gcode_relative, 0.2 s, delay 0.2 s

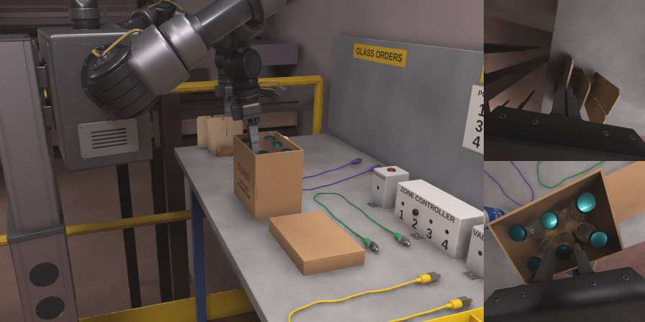R 415 -113 168, 14 -5 -99, -33 -94 0, 35. L 571 388 123, 1 3 -100, -17 -99 -3, 2. Base. Camera -98 -1064 504, 42 84 -33, 89 -45 0

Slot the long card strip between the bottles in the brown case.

T1 G91 G1 X-0.3 Y-0.9 Z8.6 A0.0 B0.0 C0.0 S44.8
T2 G91 G1 X0.3 Y-0.2 Z8.5 A0.0 B0.0 C0.0 S0.0
